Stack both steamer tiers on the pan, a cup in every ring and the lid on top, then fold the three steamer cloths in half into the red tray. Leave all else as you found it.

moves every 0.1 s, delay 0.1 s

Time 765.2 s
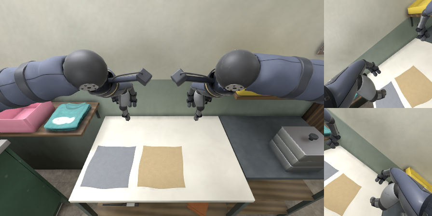C540 R528580339495600503493496600046t514516624i524577625m507578625r490540566l479539560e611540294 L476580339505600503493504400047t515484625i524422625m507422626r490460566l479461560e393549296 E500540

R498532506 L501532507
R497537506 L501537508
R497542507e497519506 L502543508500501500500e500519501
R497546507500501500500e497519506 L502546508
R498548506e495524506 L502547507
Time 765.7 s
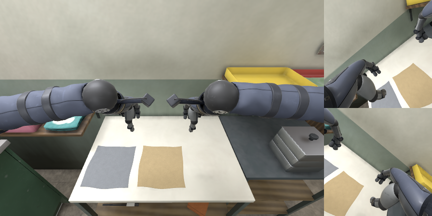C540 R527603343495600503495497600047t514516624i524577625m507578625r490540566l479539560e609550298 L477603343505600503491503400047t515484625i524422625m507422626r490460566l479461560e393559297 E500540

R497548505e495526506 L501547506
R497547505501501501500e494525505 L501547506501501500500e501512500
R498547505e494525504 L501548505e503525498
R499548504e493526503 L501548504e505531498
R499548503e493526502 L501548504
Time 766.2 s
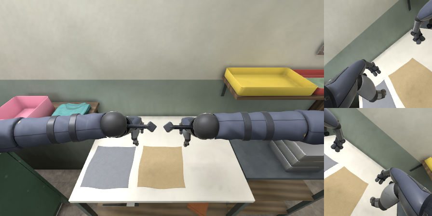C540 R525627345495600504496496600047t514516624i524577625m507578625r490540566l479539560e606564300 L477628346505600503491503401047t515484625i524422625m507422626r490460566l479461560e395573297 E500540

R499548503e493526501 L500547504
R499548502e490527501 L500548502
R500545501500501500500e490526500 L500545501
R500542500e492523499 L500542501
R500538500 L500539500
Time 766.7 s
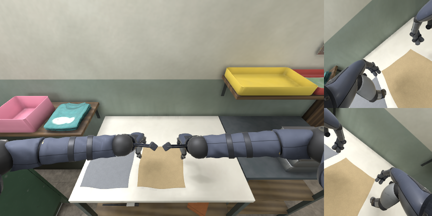C540 R525656347495600503497497600047t514516624i524577625m507578625r490540566l479539560e601578301 L478656348505600503490504401047t515484625i524422625m507422626r490460566l479461560e399585295 E500540

R500535500 L500535500
R500530499 L499530500
R500525499 L500526499
R500521500e494510499 L500521499
R500517500 L500517500
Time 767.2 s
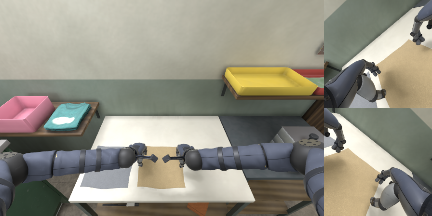C540 R525672347495600503497496600047t514516624i524577625m507578625r490540566l479539560e597587299 L478672348505600503491504401047t515484625i524422625m507422626r490460566l479461560e403594293 E500540

R501513500 L500513500
R500509500 L500509500
R500504500
L500501500
hold
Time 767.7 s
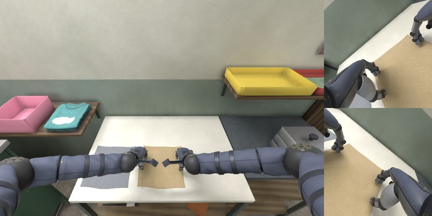C540 R525676347495600504497496600047t514516624i524577625m507578625r490540566l479539560e596590299 L478676348505600504490504401047t515484625i524422625m507422626r490460566l479461560e404596293 E500540

hold
R500502500 L500502500
R500505500 L500504500
R500506500 L500505500e502499502
R500504500 L500504500
R500503500 L500503500
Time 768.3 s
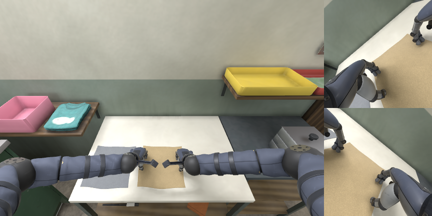C540 R525678347495600504497496600047t515516624i524577625m507578625r490540566l479539560e596591298 L478678348505600504491504401047t515484625i524422625m507422626r490460566l479461560e405596293 E500540

R500503500t501499500 L500503499
R500504500
L500504500
Lt500501500
hold
hold
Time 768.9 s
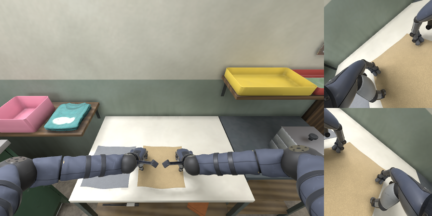C540 R525678347495600503497496600047t514516624i524577625m507578625r490540566l479539560e595591299 L478678348505600503490504401047t515484624i524422625m507422626r490460566l479461560e405596294 E500540

R501504501t501502500i500499500m500499500 L499504501t501498500i500501500m500502499
R501504502t501508499i500496499m500496499r500500498l500500499 L499504502t501491499i500504500m499505499r500500498l500500499
R500504502t501503500i500499500m500499500r499500500l500499500 L500504503t501497500i500501500m500502500r499500500l501500500
R500504503t501513499i499494500m500494499r500500498l500500498 L500504503t501487498i499506499m500506499r500500498l500499498
R501504504t500501501i500498501m500498501r500500501l500500501 L500503503t500499501i500503500m500502501r500500501l500500501
Rt501504500i500498500m500498500l501500500 L500503503t500495500i500503500m500503500r501500500l500500499
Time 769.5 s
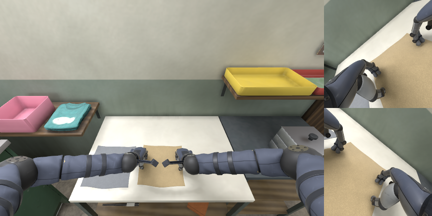C540 R525678348495600503497497600035t515523624i523573625m507573625r490540565l479539559e595591299 L478678350505600503491504401034t515477624i523427625m506428625r490460565l478461559e406596294 E500540

R501503503t501514497i500493498m499493498r500501499l500500499 L500503503t501487497i500508499m500507498r500499498l500500498
R501504503t503527492i499486496m499486495r500500497l501500497 L500503503t500498500i500504500m500504500r500500501l501500500
R501503504t503531490i498484496m499485495 L500503503t500501500i500500501m500500501l500500501
R500501503i499488497m500488496r500500497l501501497 L500502503t500492499i499504499m500505499r499500500l500500501
R500500502t501511496i499491498m500492498r500500497 L500502502t502478493i499512497m499511496r500500497l500500498
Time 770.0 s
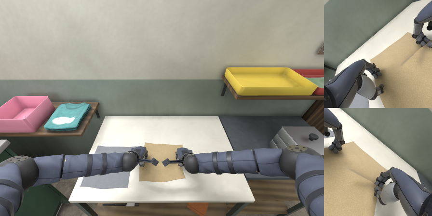C540 R525679349495600503497496600000t517547618i522560622m506559621r490540562l479539556e595591299 L478679350505600503490504401024t516471623i523431625m506433625r490460566l479461559e406596294 E500540

R500500502m500493499l500500498 L500502502t503471489i498516495m499515494
R500500503t500508497i499491498r500500497l500500498 L500501503t502478491i499513497m499512496r500500497l501499497
R500500503t500508497i499491498m500495499l500500498 L500500503i499509497m500509497r500500497
R500500503t500507498m500496499r500501497l500501498 L500500502t502485494i499511497l501499498
R500501502t500510497i499490498m500494499l500501498 L500500502t502484493i499512496m500510496r500500497l500499498
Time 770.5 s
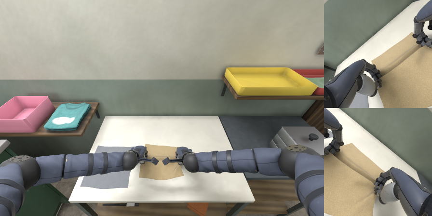C540 R525679350495600504497496600000t518546619i523559624m506556622r490540558l479540553e594591299 L478679352505600504490504401000t517455619i523440624m506443622r490460561l479460555e407597294 E500540

R500501503t501516493i499487496m500491497 L500500503t502483493i499513496l500500498
R500501503t501517492i498486495m500490496r499501499l500501499 L500501504t501482492i498515495m499512496r500499497l500500498
R500502503t501519490i498485494m499490495l500501499 Ll500499498
R500502503 L500501502t501481491i497516495m499513495r500499498l500499498
Rt501520490m499490495r500501499e498497503 L500501502t502480490i497516494m500513494r500499498
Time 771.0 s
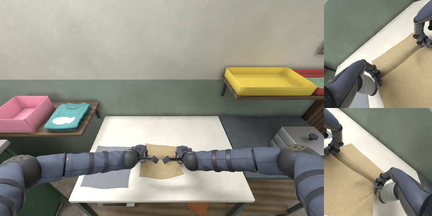C540 R525679352495600504497496600000t518546620i524558624m505553622r490542557l478542551e594591300 L478679353505600504491504401000t517455620i523440625m505444624r490459558l478459552e407597295 E500540

Ri497485494 Lt502479490i498517494l500499499
Rr500502499 L500502501t502478489r499499499
R500502500i497484494 Lm498513493r499498499
Rt500520490m499491496 Lt501477489i496518493
hold
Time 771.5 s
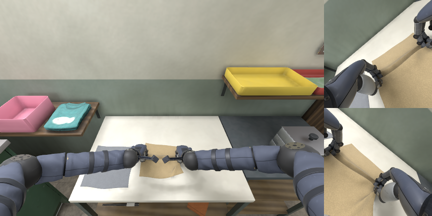C540 R525678352495600504497496600000t519547620i524558625m506552622r490543556l478542551e593590300 L478679354505600504491504401000t518456621i525440625m505445624r490457556l478458551e407596295 E500540

R500502500i496483494
Rt500521489m501492496 Lm500513493
Ri496483493
Rt501522489i496482493m500492496 Lm501513493
Rt500522488 Li497519493m502508496
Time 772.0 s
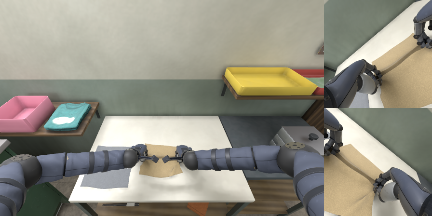C540 R525678352495600504497496600000t519547621i524558626m506550622r490543556l478542551e593590301 L478678354505600504491504401000t518454621i523440626m504451621r490457556l478458551e407596295 E500540

Lt501478488
Rt501523488
R501503500i498481492m501492496 Lt499477488i497520492m498509495
hold
hold
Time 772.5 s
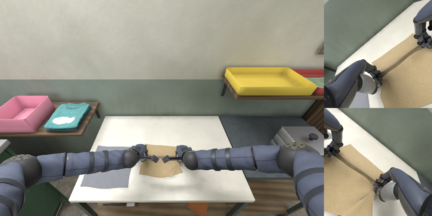C540 R525678352495600504497496600000t518547621i523558626m504549622r490543556l478542551e593590301 L478678354505600504491504401000t521454621i525441626m506455620r490457556l478458551e407596295 E500540

R501501500 L500500499t499477488
R501498500m501491495 L500497499m500503499
R501494500t501523487 L500494500t499477488
R500490500i497480492 L500490500i495521492
R500488499t500524487i496480492 L499487500t498476487m500502499
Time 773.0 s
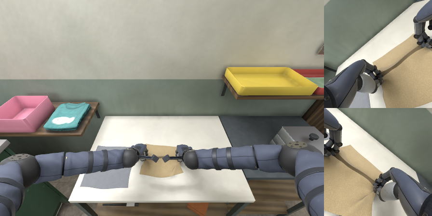C540 R525676352495600504497496600000t520547621i525558626m506549623r490543556l478542551e594589300 L478676353505600504491504401000t521453621i525440626m506458619r490457556l478458551e406595295 E500540

R501486499 L499486500i495522491
R501485500m498491495 L500485500t499475487e496489503
R500484501 L500484500i495522491m499503499
R500483500 L500483500
R500483500t501524487i496479491 L500483499
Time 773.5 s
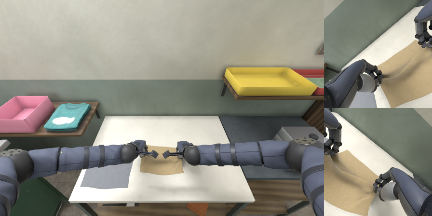C540 R525668352495600504497496600000t518547622i523558626m504547622r490543556l478542551e597585300 L478668353505600504491504401000t517447620i527444626m505460618r490457556l478458551e404591296 E500540

R500483499m501492495e504487503 L500483500t502481489i493519492
R500483500e504487503 L500483500t502481489i493519492m500502499
R500483500 L500484499
R500483500m502493496 L499483500i496520491
R500483499 L499483499
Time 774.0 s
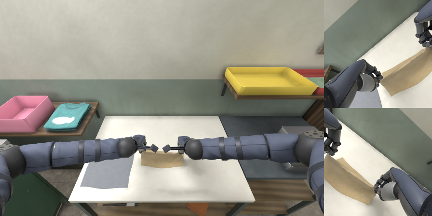C540 R525658352495600504497496600000t516548622i518559626m503547621r490543556l478542551e599579301 L478658353505600504491504401000t514444619i522443626m505460618r490457556l478458551e401586296 E500540

R500483499 L500483499e497488503
R501483499 L500483500i499522491
R501483500 L500484499
R500485499 L499485499
R499486499 L500486499t504486491i496514493m500502499
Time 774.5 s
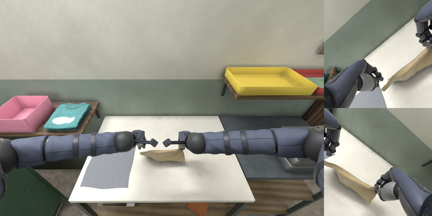C540 R525648351495600504497496600000t516548622i518559626m503547621r490543556l478542551e602574301 L478648353505600504491504401000t515442617i524452624m505460618r490457556l478458551e399581297 E500540

R499487500e500490502 L500487499
R500489500 L500489500t504487492
R500490500 L501490500m500503499
R500492499 L501492500
R500493499 L500493500
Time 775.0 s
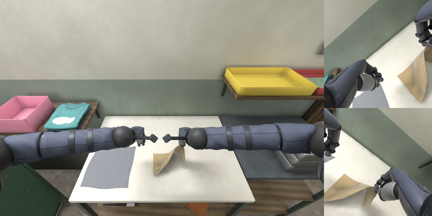C540 R525643351495600504497496600000t516548622i518559626m503547621r490543556l478542551e602570302 L478643353505600504490504401000t515441617i523452623m505460619r490457556l478458551e399578297 E500540

R500495500 L500495499t503493496i498508496m500500501r500499498l500499498
R500497500 L500497499t501501500i500504499m500495502
Lt500508503i501500502m500491504r500499498
Lt498513504i501497502m500489504
L500500500r500501502l501502502
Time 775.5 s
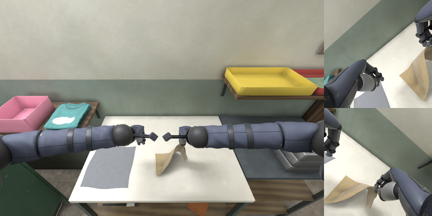C540 R525642351495600504497496600000t516548622i518559626m503547621r490543556l478542551e603570302 L478642353505600504491504401000t516444618i525449626m505458619r490456554l478457549e398578297 E500540

Lr500502504l501502504
Lt497511503i500499500r500502505l501502504
Li501499500m499490505r500501504l501501503
Ll501501502
Li501498501
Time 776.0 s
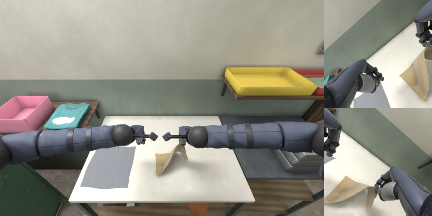C540 R525642351495600504497496600000t516548622i518559626m503547621r490543556l478542551e603570302 L478642353505600504491504401000t516445617i526450625m505458618r490458560l479460554e398578297 E500540

Lt496511503r500500501
Li501497501m499490506
hold
Li502497501
Lt495517504m499489507r500501506l500501505
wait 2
Lt495513503m499493504
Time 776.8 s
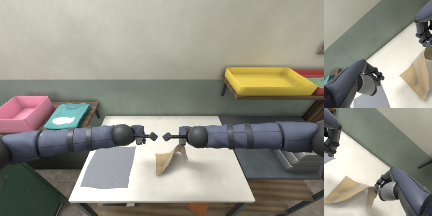C540 R525642351495600504497496600000t516548622i518559626m503547621r490543556l478542551e603570302 L478642353505600504491504401000t513459619i528447626m504450624r490460566l479461559e398578297 E500540

Lt497508501i499501500
Lt500505501
Lt502499500i497505499m501500499r500500499
Lt503485495i495511496m501507495r500500497l500500498
Lt505474489i494515493m501512492l501500497
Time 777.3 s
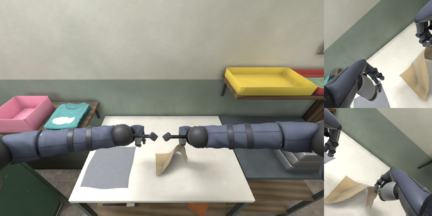C540 R525642351495600504497496600000t516548622i518559626m503547621r490543556l478542551e603570302 L478642353505600504491504401000t513463620i525452625m504449623r490459565l479461559e398578297 E500540

Lt504476490i495513494m500512493r500500497
Lt503486495i497506497m501507496r500500497l501499497
Lt501497500i499501500m501504499r500500497
Lt500503501i502500500m497501501r500500497l500500498
Lt499511503i501495501m500498502r500500497l500500498
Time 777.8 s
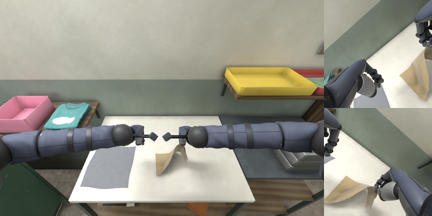C540 R525642351495600504497496600000t516548622i518559626m503547621r490543556l478542551e603570302 L478642353505600504491504401000t514455618i524455624m504451623r490460561l479460555e398578297 E500540

Lt499508504i501494502m501497503r500500506l500501505
Lt499508503r500500506
Lt500504502
Lt501501501
Lt501501501
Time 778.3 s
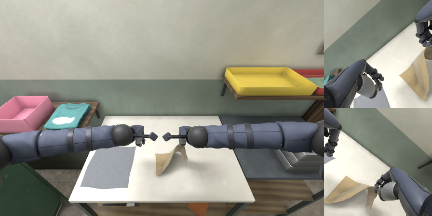C540 R525642351495600504497496600000t516548622i518559626m503547621r490543556l478542551e603570302 L478642353505600504491504401001t513465623i525449626m505448626r490460566l479461560e398578297 E500540

Lt501500501m501501499
Lt501499501i499501500
hold
Lt501498501
Lt501497501
Lt501497501
Lt501496500m500501500
Lt501495500
